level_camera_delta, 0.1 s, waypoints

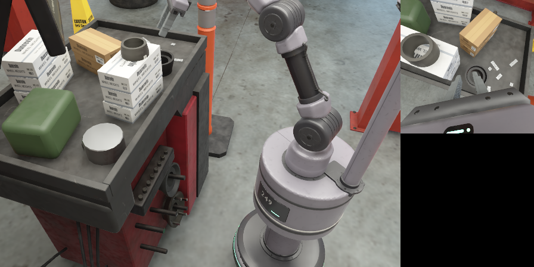R -127 519 1065, -46 88 5, -22 -17 96, 32. Camera 1686, 1 69 72, 100 -1 0

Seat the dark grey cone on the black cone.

R469442429486520504501
